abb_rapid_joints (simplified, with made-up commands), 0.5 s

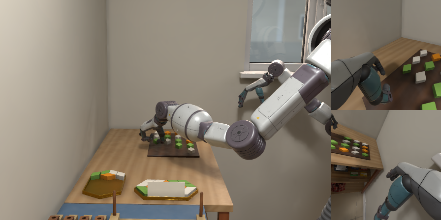R joints 15 26 6 132 24 -98 13, 528 -315 1004, 0 -1 -100, 100 0 0, 119, tips 21 -14 152, 30 130 154, 6 130 155. L joints 42 30 -28 81 36 -56 38, 823 235 865, 7 -37 -93, -98 -18 0, 19, tips 24 -30 133, 25 -85 135, 9 -54 93. Torso joints 554. Base. Camera -196 1636 1384, 55 -81 -20, -83 -56 1
T_ROB_R: MoveAbsJ [14.7,25.5,5.6,132.5,24.5,-98.3,12.8], v10, fine, tool0;
T_ROB_R: g_MoveTo 119.0;
T_ROB_R: Set_thumb [21.3,-13.6,151.9];
T_ROB_R: Set_index [29.9,129.6,153.6];
T_ROB_R: Set_middle [5.8,130.3,154.5];
T_ROB_L: MoveAbsJ [42.1,30.0,-27.8,81.2,36.4,-56.5,37.6], v10, fine, tool0;
T_ROB_L: g_MoveTo 18.9;
T_ROB_L: Set_thumb [23.8,-30.4,133.4];
T_ROB_L: Set_index [25.5,-85.3,135.4];
T_ROB_L: Set_middle [8.8,-54.2,93.0];
Set_torso [553.6];
Set_base [0.0,0.0,0.0];

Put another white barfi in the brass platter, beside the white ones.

T_ROB_R: MoveAbsJ [14.7,25.5,5.7,132.6,24.5,-98.3,12.8], v10, fine, tool0;
T_ROB_R: Set_thumb [21.2,-13.5,151.9];
T_ROB_L: MoveAbsJ [45.0,21.7,-32.4,78.9,32.4,-57.3,37.2], v300, fine, tool0;
T_ROB_L: Set_thumb [23.9,-30.8,133.4];
T_ROB_L: Set_index [25.1,-85.2,135.3];
T_ROB_L: Set_middle [8.8,-54.2,93.2];
